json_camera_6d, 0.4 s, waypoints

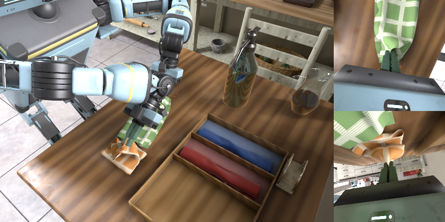R -121 96 771, -47 88 -4, 81 41 -42, 3. L -18 -61 970, -19 88 43, -86 -36 36, 2. Base. Camera 1446, 0 -71 -71
{"right": {"position": [-0.121, 0.096, 0.771], "rotation": [0.354, 0.236, 0.905, 0.807, 0.412, -0.423], "gripper": 0.003}, "left": {"position": [-0.018, -0.061, 0.970], "rotation": [-0.478, 0.304, -0.824, -0.858, -0.364, 0.363], "gripper": 0.002}, "base": [0.000, 0.000, 0.000]}

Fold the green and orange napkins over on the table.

{"right": {"position": [-0.121, 0.096, 0.771], "rotation": [0.354, 0.236, 0.905, 0.807, 0.412, -0.424], "gripper": 0.058}, "left": {"position": [-0.018, -0.061, 0.970], "rotation": [-0.478, 0.304, -0.824, -0.858, -0.364, 0.363], "gripper": 0.005}, "base": [0.000, 0.000, 0.000]}
